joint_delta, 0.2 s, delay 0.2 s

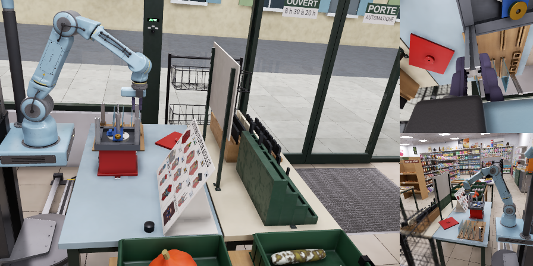R joints 8 18 -6 104 -17 68 58, 505 -107 1058, 0 -1 -100, -100 3 0, 17. Torso joints 502. Base. Camera 433 -1578 1625, 22 88 -42, 98 -20 9

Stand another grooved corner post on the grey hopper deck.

R500500500500500500500515 B500500500
